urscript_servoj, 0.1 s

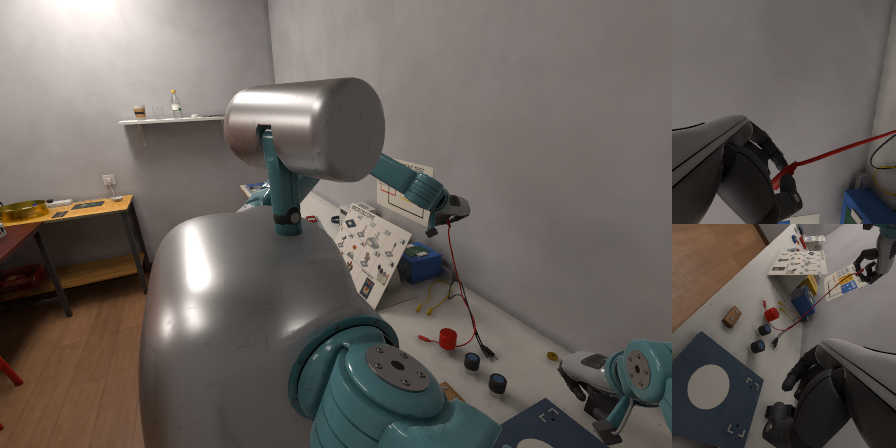R joints 75 68 -72 119 80 -50 -29, 477 -230 220, 32 -10 -94, 30 96 0, 8, tips 17 30 107, 18 63 108, 6 44 74. L joints 133 32 -125 110 50 -77 57, 588 238 367, 31 63 -71, -95 28 -17, 1, tips 18 -35 106, 19 -57 108, 6 -44 64. Torso joints 309. Base. Camera -41 -408 698, 38 85 -36, 91 -42 -4
servoj([1.3067, 1.1848, -1.2552, 2.0832, 1.4026, -0.8778, -0.5061]) # right
rq_move(233) # right
set_thumb([0.017, 0.030, 0.107]) # right
set_index([0.018, 0.063, 0.108]) # right
set_middle([0.006, 0.044, 0.074]) # right
servoj([2.3126, 0.5640, -2.1769, 1.9286, 0.8659, -1.3480, 1.0027]) # left
rq_move(252) # left
set_thumb([0.018, -0.035, 0.106]) # left
set_index([0.019, -0.057, 0.108]) # left
set_middle([0.006, -0.044, 0.064]) # left
set_torso([0.309])
set_base([0.000, 0.000, 0.0000])

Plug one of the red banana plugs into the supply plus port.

servoj([1.3030, 1.1847, -1.2572, 2.0838, 1.3968, -0.8742, -0.5048]) # right
rq_move(234) # right
set_thumb([0.017, 0.030, 0.106]) # right
set_index([0.018, 0.064, 0.108]) # right
servoj([2.3865, 0.6442, -2.1753, 2.0088, 0.8283, -1.2696, 0.8641]) # left
rq_move(255) # left
set_thumb([0.018, -0.038, 0.105]) # left
set_index([0.019, -0.054, 0.106]) # left
set_middle([0.006, -0.045, 0.064]) # left
